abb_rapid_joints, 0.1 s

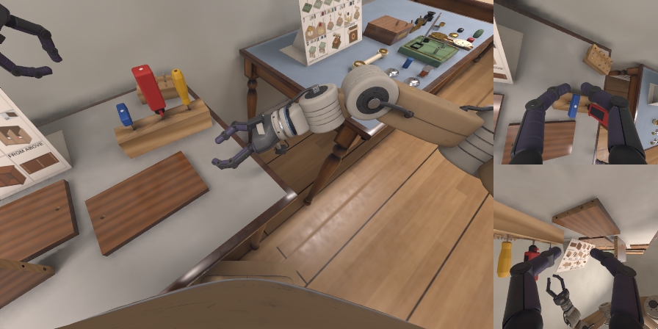R joints 75 24 -74 101 -45 2 -19, 387 69 125, 1 85 -52, -100 1 0, 46, tips 0 -31 145, 0 31 146. L joints 146 54 -126 96 -70 8 -85, 514 430 260, 55 2 -84, 69 -57 44, 16, tips 0 16 146, 0 -16 147. Torso joints 403. Base. Head 1 55. Camera 103 2 480, 57 0 -82, 1 -100 0
T_ROB_R: MoveAbsJ [74.6,23.6,-73.7,101.4,-45.5,2.5,-19.4], vmax, fine, tool0;
T_ROB_R: g_MoveTo 45.5;
T_ROB_R: Set_thumb [0.0,-31.4,145.4];
T_ROB_R: Set_index [0.0,30.8,146.3];
T_ROB_L: MoveAbsJ [145.6,53.7,-125.9,95.5,-69.7,8.0,-84.9], vmax, fine, tool0;
T_ROB_L: g_MoveTo 15.7;
T_ROB_L: Set_thumb [0.0,16.3,146.2];
T_ROB_L: Set_index [0.0,-16.1,146.5];
Set_torso [402.9];
Set_base [0.0,0.0,0.0];
Set_head [0.6,55.4];

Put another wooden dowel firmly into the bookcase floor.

T_ROB_R: g_MoveTo 45.4;
T_ROB_R: Set_index [0.0,31.2,146.2];
T_ROB_L: MoveAbsJ [139.9,49.3,-125.5,89.5,-63.7,5.1,-94.4], vmax, fine, tool0;
T_ROB_L: Set_thumb [0.0,16.4,146.2];
T_ROB_L: Set_index [0.0,-16.1,147.0];
